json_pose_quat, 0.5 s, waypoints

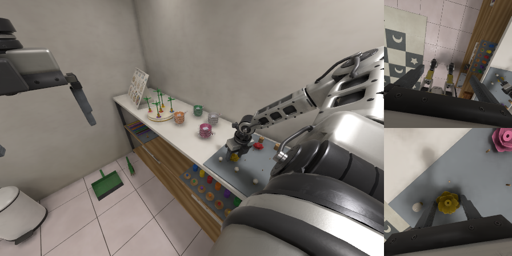R 266 -516 24, 12 -5 -99, -42 -91 0, 58. L 403 -14 370, 0 0 -100, 0 -100 0, 110. Base. Head -45 35. Camera 102 -62 502, 58 -58 -57, -71 -71 0
{"right": {"position": [0.266, -0.516, 0.024], "rotation": [0.013, 0.974, -0.214, 0.066], "gripper": 0.058}, "left": {"position": [0.403, -0.014, 0.370], "rotation": [0.000, 1.000, 0.001, 0.000], "gripper": 0.110}, "base": [0.000, 0.000, 0.000], "head": [-0.785, 0.609]}

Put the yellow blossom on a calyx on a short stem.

{"right": {"position": [0.271, -0.517, 0.042], "rotation": [0.013, 0.974, -0.219, 0.066], "gripper": 0.038}}
